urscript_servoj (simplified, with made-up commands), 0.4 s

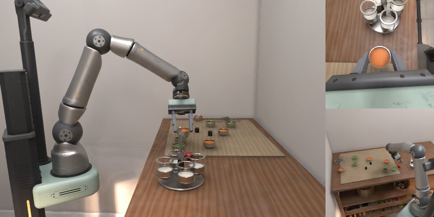R joints 15 17 0 105 -37 70 -61, 442 -234 125, -25 -52 -82, -90 44 0, 52. Torso joints 388. Base. Camera -73 -1094 406, 44 88 -19, 89 -45 -3
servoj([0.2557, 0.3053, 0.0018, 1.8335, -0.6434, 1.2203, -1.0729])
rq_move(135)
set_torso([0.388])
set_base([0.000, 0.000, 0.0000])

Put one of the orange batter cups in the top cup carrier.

servoj([0.3939, 0.2025, -0.0807, 1.9337, -0.6828, 1.1042, -1.2392])
rq_move(155)
set_base([0.000, 0.000, -0.0001])
